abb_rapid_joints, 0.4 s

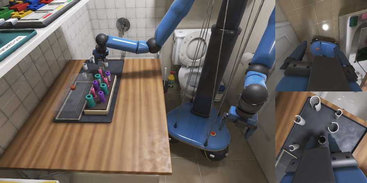R joints 59 26 82 -25 -90 53, 291 -748 86, -22 -45 -87, -90 44 0, 46. L joints -9 15 98 0 -113 9, 510 150 55, 0 0 -100, 0 -100 0, 94. Torso joints 668. Camera 1078 -10 683, -66 -37 -66, -46 89 -4
T_ROB_R: MoveAbsJ [58.9,25.6,81.7,-25.0,-90.0,53.3], vmax, fine, tool0;
T_ROB_R: g_MoveTo 46.0;
T_ROB_L: MoveAbsJ [-8.7,14.7,97.9,0.0,-112.6,8.7], vmax, fine, tool0;
T_ROB_L: g_MoveTo 94.0;
Set_torso [667.7];

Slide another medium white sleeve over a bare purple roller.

T_ROB_R: MoveAbsJ [58.7,25.2,79.7,-25.1,-87.9,54.4], vmax, fine, tool0;
T_ROB_L: MoveAbsJ [-8.7,14.7,97.8,0.0,-112.6,8.7], vmax, fine, tool0;
